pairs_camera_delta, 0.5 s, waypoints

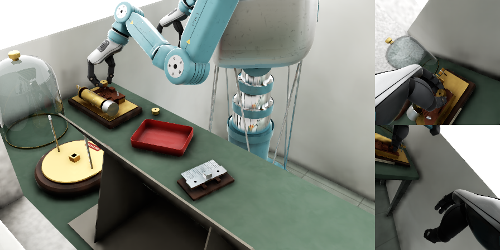R -63 -299 1344, 1 82 57, -98 -12 19, 55, tips 15 12 124, 21 82 126, 4 82 125. L -267 -140 1155, 1 82 58, 84 -32 44, 16, tips 15 -31 124, 24 -62 126, 6 -61 125. Base. Camera 617, -1 -82 -57

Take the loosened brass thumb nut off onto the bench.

R: position x=+0 y=+0 z=+0 grip=+1 thumb thumb_x=+0 thumb_y=-1 thumb_z=+0 index index_x=+0 index_y=+1 index_z=+0 middle middle_x=+0 middle_y=+0 middle_z=+0 | L: position x=+8 y=-6 z=-35 rotation rx=-0.2 ry=-1.6 rz=-1.1 grip=-15 thumb thumb_x=+2 thumb_y=-19 thumb_z=-6 index index_x=-2 index_y=+9 index_z=-3 middle middle_x=+0 middle_y=+8 middle_z=-3 | base forward=+0 left=+0 turn_left=+0.0
